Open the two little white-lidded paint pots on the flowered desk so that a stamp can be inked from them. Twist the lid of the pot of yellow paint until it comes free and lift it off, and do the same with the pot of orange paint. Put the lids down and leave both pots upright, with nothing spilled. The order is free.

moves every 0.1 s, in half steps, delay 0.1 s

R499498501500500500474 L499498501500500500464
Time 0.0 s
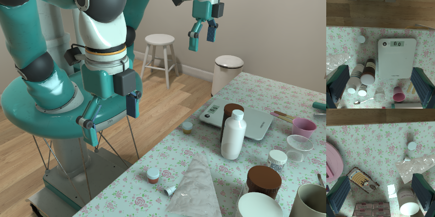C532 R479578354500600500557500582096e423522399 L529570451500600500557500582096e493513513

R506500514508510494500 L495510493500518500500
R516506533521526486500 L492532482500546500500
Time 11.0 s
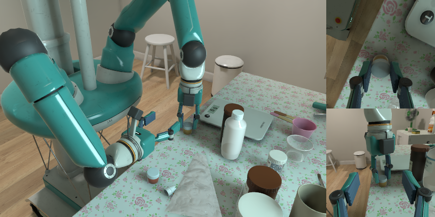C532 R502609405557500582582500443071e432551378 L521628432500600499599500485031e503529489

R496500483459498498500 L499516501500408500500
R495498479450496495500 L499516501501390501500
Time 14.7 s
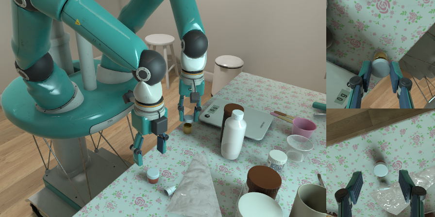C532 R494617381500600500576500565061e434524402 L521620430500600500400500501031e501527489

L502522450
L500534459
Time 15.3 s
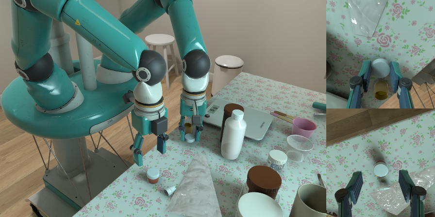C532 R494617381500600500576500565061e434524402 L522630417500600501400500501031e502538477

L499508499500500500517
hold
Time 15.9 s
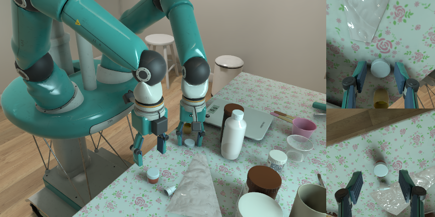C532 R494617381500600500576500565061e434525402 L522633416500600501400500501048e502540476

hold
hold
R505516494500500500492 L500484500
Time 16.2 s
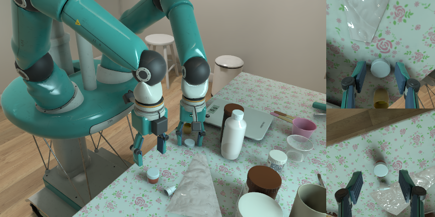C532 R494617381500600500576500565061e434525402 L522633416500600501400500501048e502540476

R509536487 L500470500496500502500
R508544488 L499462499486506509500
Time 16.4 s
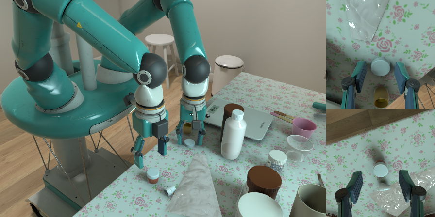C532 R495619380500600501576500565061e434525401 L522631416500600500400500501048e502540476

R504540493 L496464499477512517500
R501530499 L496464499468514520500
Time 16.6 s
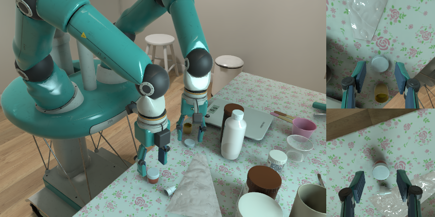C532 R496624379500600501576500565052e437528400 L522628416496600494400496504048e502537479

R500520500499500499460 L497464497465514520500
R499510501499500499460 L497462497465514520500
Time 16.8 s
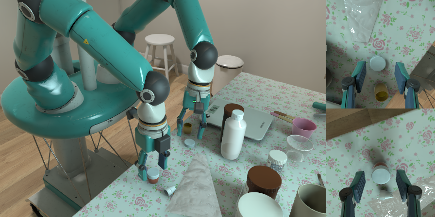C532 R496628379500600501576500565051e438530398 L521624416488598482401490511048e504534484

R499502501500500500460 L497464497468512517500
R499496501500500500464 L497476497479506511500
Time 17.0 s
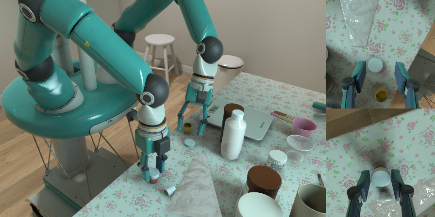C532 R496629379500600500576500565032e439530398 L521620415480594471403485517048e506532489

R500496500 L499490499493502505500
hold
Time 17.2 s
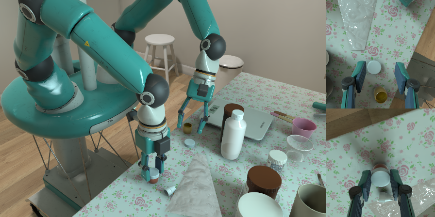C532 R496629379500600500576500565032e439531398 L521618415477591466403483520048e507531492

hold
L499498501
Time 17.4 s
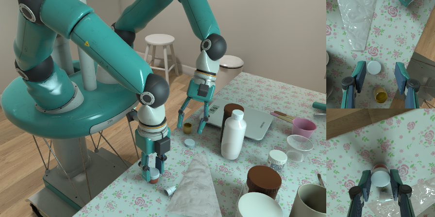C532 R496629379500600500576500565032e439531398 L521619415477591466404483520048e507531492

hold
L497498500
R500496500 L496500502
hold
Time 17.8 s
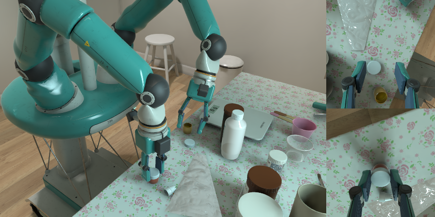C532 R496629379500600500576500565032e439531398 L521619415477591466404483520048e507531492

hold
hold
R499484501 L499482499486506506500
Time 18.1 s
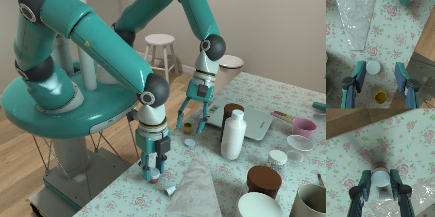C532 R496629379500600500576500565032e439531398 L521619415477591466404483520048e507531492

R499472501 L496466496471512514500
R500464503 L496460499464512516500
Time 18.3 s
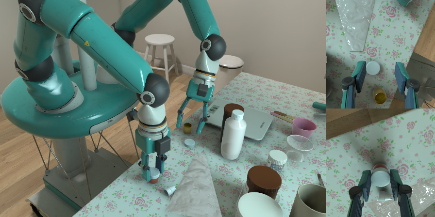C532 R496628379500600500576500565032e438530398 L520618415474589463404482522048e507531493

R500466503 L494462497464512516500
R499466501 L493464496462510514500
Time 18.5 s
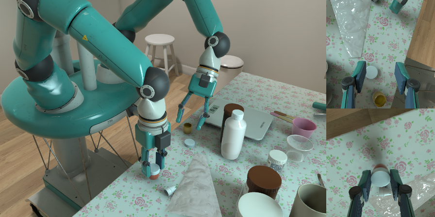C532 R496624379500600500576500565032e437529399 L520614414468582453407480529048e509530497

R500466503 L491462495462510514500
R500466503 L490462496462510514500
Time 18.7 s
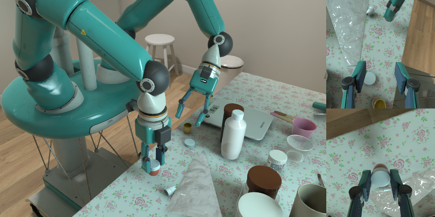C532 R496621379500600500576500565032e436527400 L519610414462573444409479536048e511530500

R500468503 L490464493461510513500
R500468506 L483470489461508513500
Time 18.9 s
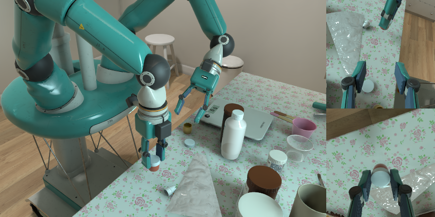C532 R496617379500600500576500565032e435526401 L518606413456563436411480542048e512530502

R500468506 L478476485461508513500
R500466506 L477494487461506510500
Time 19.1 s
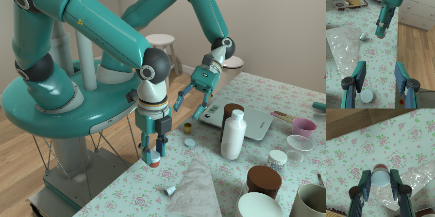C532 R496614380500600500576500565032e435525402 L517603412451551429413483547048e514531503

R502468507 L478510488461506510500
R503468511 L484520491459504512500
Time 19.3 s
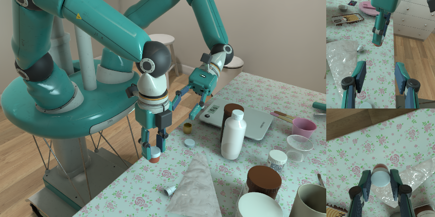C532 R496611380500600500576500565032e434524403 L514602411448538424415487551048e516534502

R503470511 L490522493459502512500
R503470511 L490522496461502510500
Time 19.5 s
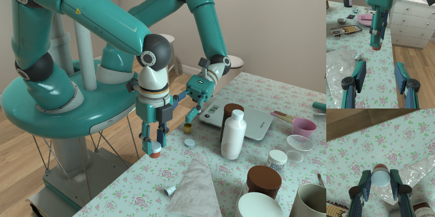C532 R497608381500600500576500565032e433523404 L513604409445524420417491555048e519539500

R503472514 L491518495462502509522
R505474521 L485510484476502505500
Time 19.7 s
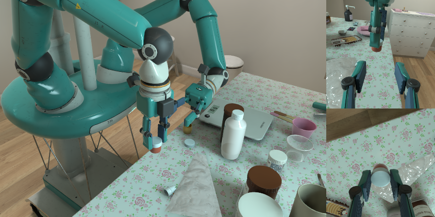C532 R497605383500600500576500565032e433522405 L512607409444510418417496556048e523546498

R505478524 L476504470
R505484527 L466498458
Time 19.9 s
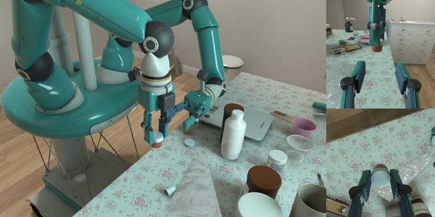C532 R498602385500600500576500565032e433521406 L511609407443501418418500557054e524551495

R507490528 L462498449
R508498527 L464498451
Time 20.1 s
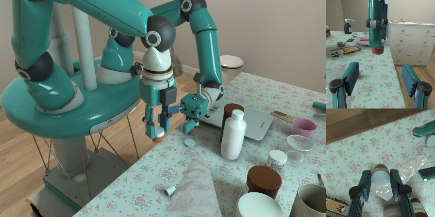C532 R498601387500600500576500565032e433520407 L507609403443500418418500557070e523552491

R507500520 L468498457500498500485
R503500511 L476498470
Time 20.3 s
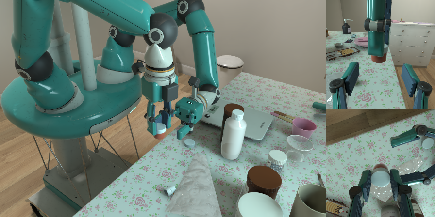C532 R499600390500600500576500565032e433520409 L503609397443501418418500557070e520552487

L485498481500500500460
L494498492500500500460
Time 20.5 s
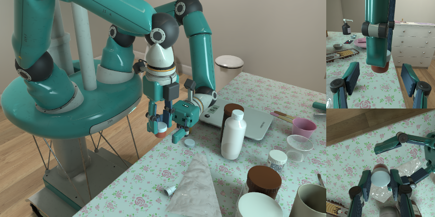C532 R500601391500600500576500565032e433520409 L501609393443500418418500557065e519553484

L499496499500500500460
L499496501500500500460
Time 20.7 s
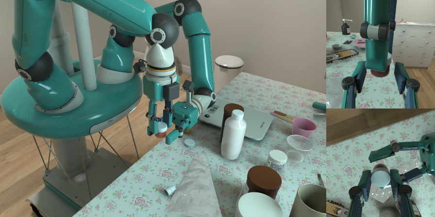C532 R500601391500600500576500565032e434520409 L500609392443500418418500557040e518553483

hold
hold
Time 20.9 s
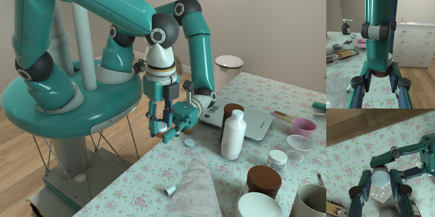C532 R500601392500600500576500565032e434520409 L500609392443500418418500557028e518553483

hold
hold
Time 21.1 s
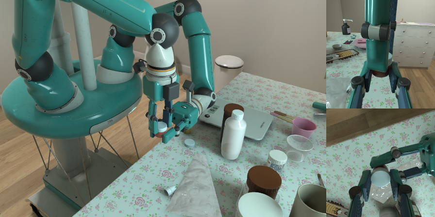C532 R500601392500600500576500565032e434520409 L500609392443500418418500557027e518553483

R500498500500454500500
R500498500500408500500
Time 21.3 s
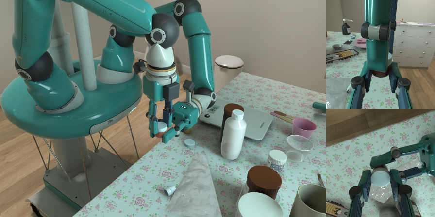C532 R500601392500600500576500565032e434520409 L500609392443500418418500557027e518553483

R499498501500390500500
R499496501499390499500
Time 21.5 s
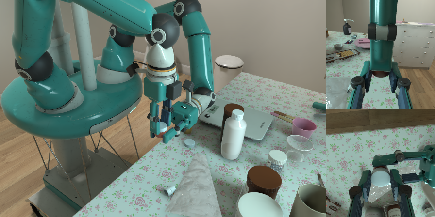C532 R500601391500600501552500585032e434520409 L500609392444501417417500556027e518553483

R500496500499390499500
R500498500500390500500
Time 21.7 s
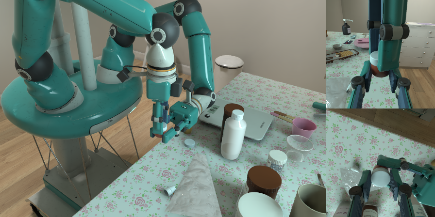C532 R500601392500600500514500599032e434520409 L500609392443500418418500557027e518553483

R500498500500390500500
R500498500500390500500
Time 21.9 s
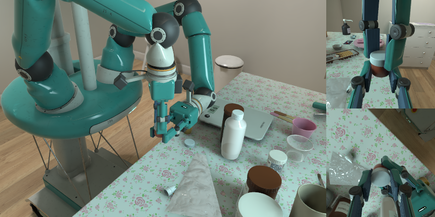C532 R500601392500600500473500596032e434520409 L500609392443500418418500557027e518553483

R499496501499390499500
R499496501500390497500
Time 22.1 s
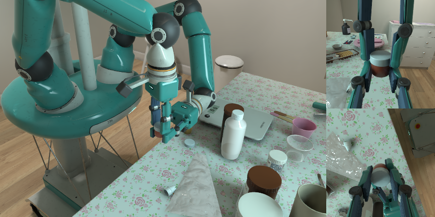C532 R500601391499600500437499578032e434520409 L500609392443500418418500557027e518553483

R499498501500390500500
R500498500500398500500 L499498501500500500538
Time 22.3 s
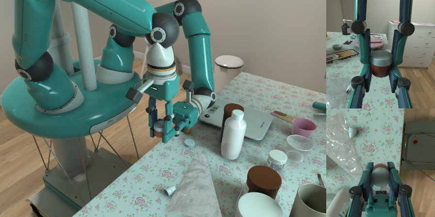C532 R500600392500600500411500546032e433520409 L500609392443500418418500557027e518553483

R500498500500436500500
hold
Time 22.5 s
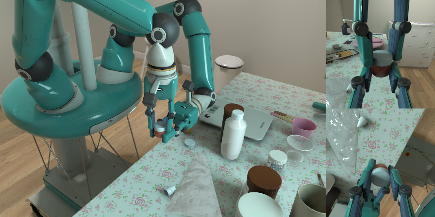C532 R500600392500600500400500509032e434520409 L500609392443500418418500557028e518553483

R499496501
hold
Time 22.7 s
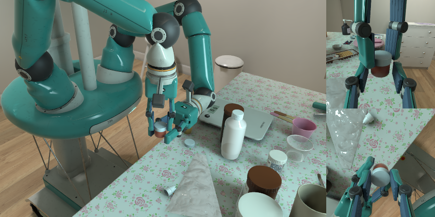C532 R500601391500600500400500499032e434520409 L500609392443500418418500557047e518553483

hold
hold
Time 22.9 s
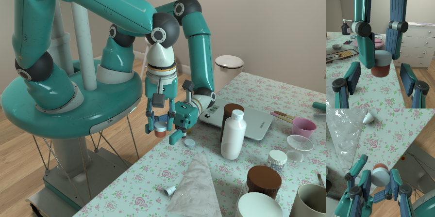C532 R500600392500600500400500500032e434520409 L500609392443500418418500557065e518553483

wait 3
L500496500
hold
L500496500
hold
hold
R494496486500540500500 L511498518500500500504
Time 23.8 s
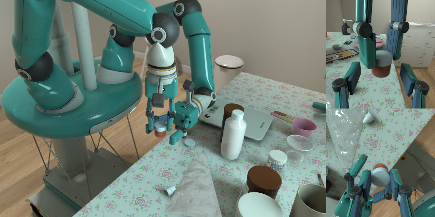C532 R500600392500600500400500500032e434520409 L500609392443500418418500557065e518553483

R487498469500582500500 L524498536
R483512460500598500500 L530498544
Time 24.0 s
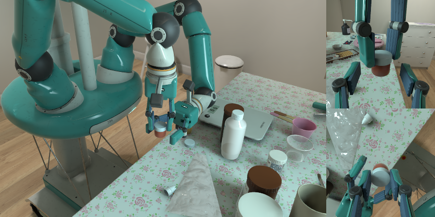C532 R499600390500600500401500511032e433520409 L501609393443500418418500557065e519553484

R481532458500598500500 L529496543500500500528
R484550467499600499500 L527496541
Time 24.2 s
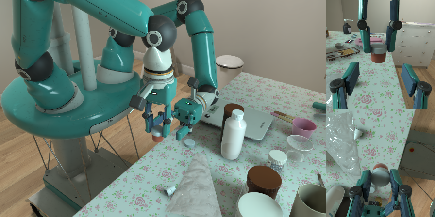C532 R498601386500600500411500546032e433521407 L504609398443500418418500557069e521552488

R489560476499600499500 L527498541
R494564486499600501500 L523498534
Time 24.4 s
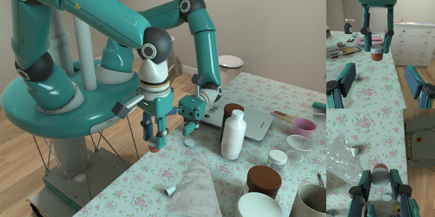C532 R496607382500600500434500575032e433522404 L507609403444500417417500556085e523552491

R495564493500600500500 L517498526
R497560497500600500500 L509496514
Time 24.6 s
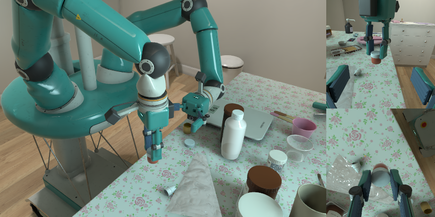C532 R496614380500600500466500594032e434525402 L510609407443500417417500557096e524552494

R497550497499600499500
R499536499499600499500
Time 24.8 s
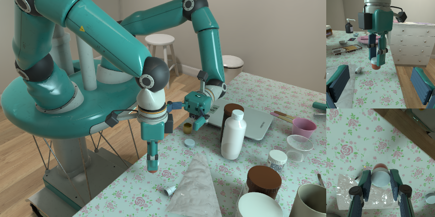C532 R495621380500600500502500600032e436527400 L511609408443500418418500557096e525551496

R497526500500592500500
R499516501500558500500 L499498501
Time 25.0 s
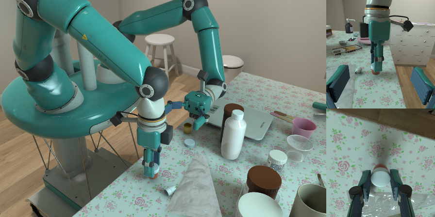C532 R495626380500600500539500592032e438529399 L511609408443500418418500557096e525551496

R499512501
R499512501
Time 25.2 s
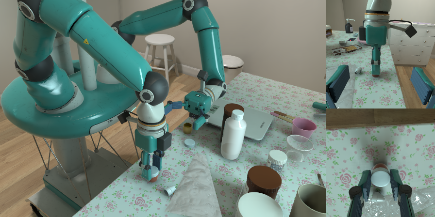C532 R495628380500600500560500580032e438530399 L511609408443500418418500557096e525551496

R499514501500500500500
R499516501
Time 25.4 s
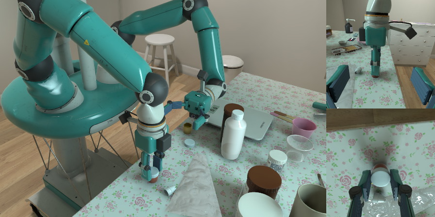C532 R495629380500600500561500579032e438530398 L511609409443500418418500557096e525551496

hold
hold
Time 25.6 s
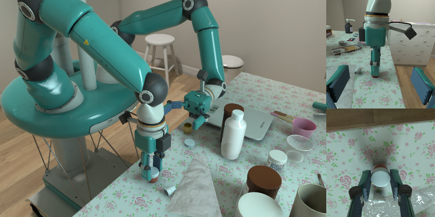C532 R495629380501600500561500579032e438530398 L511609409443500418418500557096e525551496

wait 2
L503498497
hold
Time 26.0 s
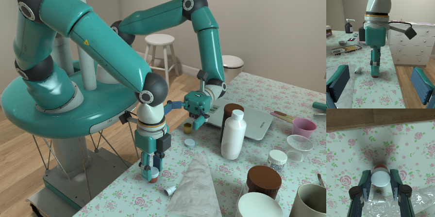C532 R495629380501600500561500579032e438530398 L511609409443500418418500557096e525551496

hold
hold
R499516501501454501500
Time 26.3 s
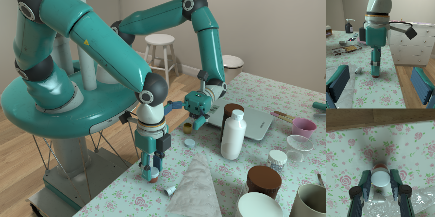C532 R495629380501600500561500579032e438530398 L511609408443500418418500557096e525552496

R499516501501408501500
R499516501501390501500
